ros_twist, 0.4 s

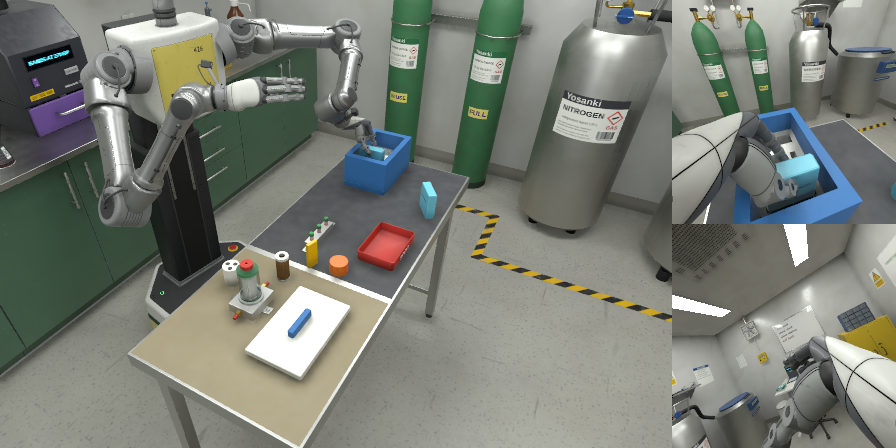R 566 -13 500, 24 94 -25, 90 -12 41, 104, tips 9 -10 133, 25 112 135, 7 113 135, -11 113 131. L 527 430 144, 49 11 -86, 20 -98 0, 15, tips 15 -27 134, 16 -67 136, 7 -49 68, -11 -46 60. Base. Camera 1392 -816 937, -51 62 -60, 77 64 0

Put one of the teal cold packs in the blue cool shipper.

right_twist: {linear: {x: 0.000, y: 0.000, z: 0.000}, angular: {x: 0.00, y: 0.00, z: 0.00}}
right_gripper: {position: 0.104}
right_thumb: {thumb_x: 0.000, thumb_y: 0.000, thumb_z: 0.000}
right_index: {index_x: 0.000, index_y: 0.000, index_z: 0.000}
right_middle: {middle_x: 0.000, middle_y: 0.000, middle_z: 0.000}
right_ring: {ring_x: 0.000, ring_y: 0.000, ring_z: 0.000}
left_twist: {linear: {x: 0.000, y: 0.000, z: -0.025}, angular: {x: 0.00, y: 0.00, z: 0.00}}
left_gripper: {position: 0.000}
left_thumb: {thumb_x: 0.000, thumb_y: 0.002, thumb_z: 0.000}
left_index: {index_x: 0.000, index_y: 0.000, index_z: 0.000}
left_middle: {middle_x: 0.000, middle_y: 0.000, middle_z: 0.000}
left_ring: {ring_x: 0.000, ring_y: 0.000, ring_z: 0.000}
cmd_vel: {linear: {x: 0.000, y: 0.000}, angular: {z: 0.000}}
